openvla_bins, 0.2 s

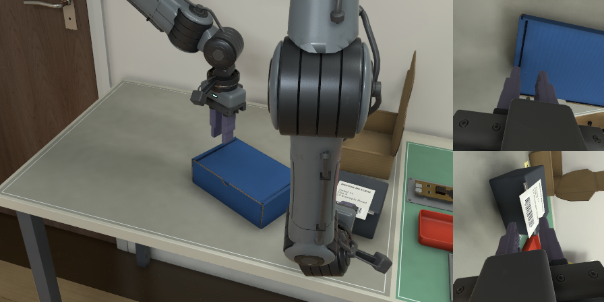R 226 125 975, 37 -15 92, 19 -95 -24, 30. L -10 -40 1158, -2 82 58, 70 42 -57, 24. Base. Camera 1540, 3 -82 -57

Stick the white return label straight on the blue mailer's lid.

132 124 138 129 129 128 82 128 128 128 128 128 128 65 128 128 128
